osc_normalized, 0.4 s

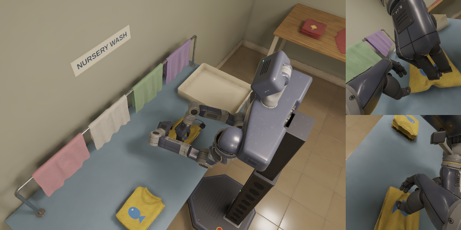R 385 24 892, -6 -23 -97, 26 94 -24, 31, tips 15 23 124, 24 70 125, 6 70 125, -10 41 67, -21 39 59. L 499 42 883, 8 -31 -95, -23 92 -32, 36, tips 15 -21 125, 24 -72 125, 6 -72 125, -10 -40 66, -21 -39 60. Base. Camera -16 781 2218, 34 -51 -79, -82 -58 3

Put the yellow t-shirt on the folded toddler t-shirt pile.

[-0.012, 0.081, -0.020, -0.047, 0.013, -0.001, 0.34, 0.000, 0.000, 0.000, 0.000, 0.000, 0.000, 0.000, 0.000, 0.000, 0.000, 0.000, 0.000, 0.000, 0.000, 0.000, 0.001, -0.012, 0.001, 0.014, 0.004, -0.004, 0.25, 0.000, 0.000, 0.000, 0.000, 0.000, 0.000, 0.000, 0.000, 0.000, 0.000, 0.000, 0.000, 0.000, 0.000, 0.000, 0.000, 0.000, 0.000]
